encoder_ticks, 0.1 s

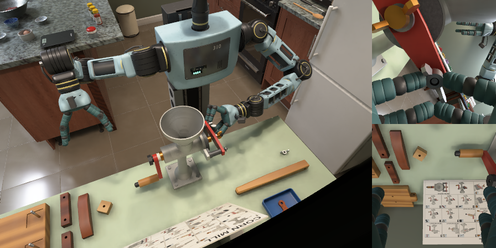R joints 115 122 -72 125 100 -99 -86, 300 -489 293, 50 0 -87, 0 100 0, 112, tips 19 -66 131, 19 66 131, -19 66 131, -19 -66 131. L joints 37 45 -72 126 -54 16 -105, 312 -98 161, 1 -100 -1, -47 -1 88, 12, tips 19 14 108, 19 -14 108, -19 -6 108, -19 7 108. Torso joints 702. Base. Camera 835 -348 832, -62 21 -76, 37 93 -5
3358,3435,1225,3471,3184,916,1071,112,19,-66,131,19,66,131,-19,66,131,-19,-66,131,2472,2557,1228,3484,1431,2228,857,12,19,14,108,19,-14,108,-19,-6,108,-19,7,108,702,0,0,2048

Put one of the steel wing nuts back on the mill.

3358,3436,1224,3471,3184,917,1071,112,19,-66,131,19,66,131,-19,66,131,-19,-66,131,2470,2553,1228,3481,1421,2228,840,20,19,19,108,19,-19,108,-19,-11,108,-19,12,108,702,0,0,2048
